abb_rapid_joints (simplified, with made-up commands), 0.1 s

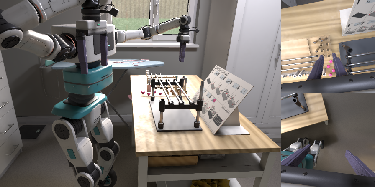R joints 140 70 -96 129 131 -110 66, 260 -279 366, 0 0 -100, 0 -100 0, 128. L joints 92 66 -72 80 88 -110 36, 473 468 266, 0 0 -100, 39 -92 0, 32. Torso joints 389. Base. Camera 679 -930 553, -31 88 -36, 94 34 2
T_ROB_R: MoveAbsJ [140.1,69.9,-95.6,128.9,130.9,-110.1,65.7], v10, fine, tool0;
T_ROB_R: g_MoveTo 128.0;
T_ROB_L: MoveAbsJ [92.1,65.9,-72.3,79.8,87.5,-109.6,36.5], v10, fine, tool0;
T_ROB_L: g_MoveTo 31.8;
Set_torso [389.4];
Set_base [0.0,0.0,0.0];

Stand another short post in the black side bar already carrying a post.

T_ROB_L: MoveAbsJ [88.1,65.3,-73.3,75.7,85.6,-104.5,24.5], v300, fine, tool0;
